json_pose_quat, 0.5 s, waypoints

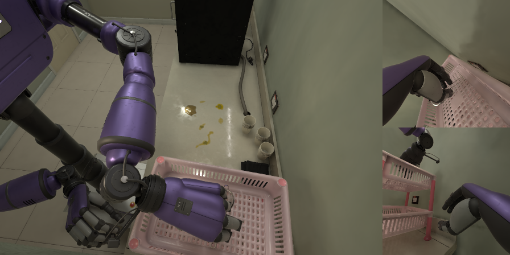R 499 -307 164, 87 -22 -45, 22 -63 74, 50, tips 26 44 218, 37 120 220, 7 120 219, -22 121 213, -48 125 191. L 890 -235 371, 39 19 -90, -91 19 -36, 15, tips 27 -62 218, 42 -104 219, 10 -103 219, -17 -73 105, -38 -71 95. Camera 837 -336 1031, -13 54 -83, 98 21 -1
{"right": {"position": [0.499, -0.307, 0.164], "rotation": [0.303, 0.794, 0.304, 0.430], "gripper": 0.050, "thumb": [0.026, 0.044, 0.218], "index": [0.037, 0.120, 0.220], "middle": [0.007, 0.120, 0.219], "ring": [-0.022, 0.121, 0.213], "little": [-0.048, 0.125, 0.191]}, "left": {"position": [0.890, -0.235, 0.371], "rotation": [0.217, -0.636, 0.739, -0.057], "gripper": 0.015, "thumb": [0.027, -0.062, 0.218], "index": [0.042, -0.104, 0.219], "middle": [0.010, -0.103, 0.219], "ring": [-0.017, -0.073, 0.105], "little": [-0.038, -0.071, 0.095]}}

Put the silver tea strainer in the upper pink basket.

{"right": {"index": [0.037, 0.120, 0.219]}, "left": {"position": [0.891, -0.235, 0.345], "rotation": [0.217, -0.634, 0.740, -0.063], "gripper": 0.000, "thumb": [0.026, -0.067, 0.217], "index": [0.041, -0.102, 0.219], "middle": [0.010, -0.101, 0.218], "ring": [-0.018, -0.072, 0.105], "little": [-0.037, -0.070, 0.095]}}
